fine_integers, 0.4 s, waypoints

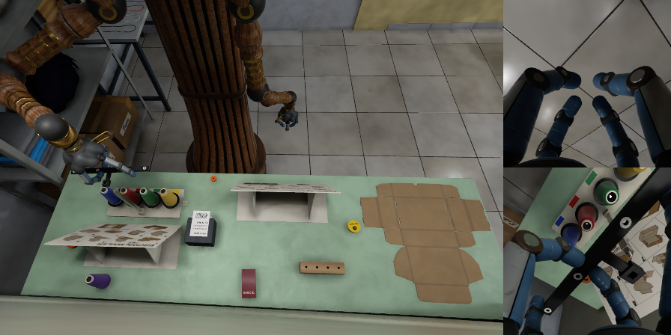R 546 -303 1091, 0 0 -100, 100 -8 0, 15, tips 0 -18 163, 116 0 177, 0 17 163, -117 0 176. L -178 442 425, 0 0 -100, 0 -100 0, 30, tips 0 24 178, 25 0 179, 0 -25 179, -25 0 179. Base. Camera 973 334 1975, -46 -7 -89, -6 100 -5
54603,-30283,109117,-23097,-21295,37,1535,0,-1786,16273,11639,37,17703,11,1708,16273,-11748,-45,17571,-17763,44164,42546,31407,-4,-35,2950,0,2445,17841,2458,-5,17873,3,-2465,17883,-2453,-8,17875,0,0,0

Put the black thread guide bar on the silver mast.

54428,-29089,109267,-23763,-20535,44,11,0,-894,15640,11680,27,17661,26,290,15245,-11636,23,17623,-17762,44168,42540,31415,-2,-25,3015,0,2526,17827,2464,-4,17869,3,-2470,17879,-2462,-8,17872,-5,-12,-2
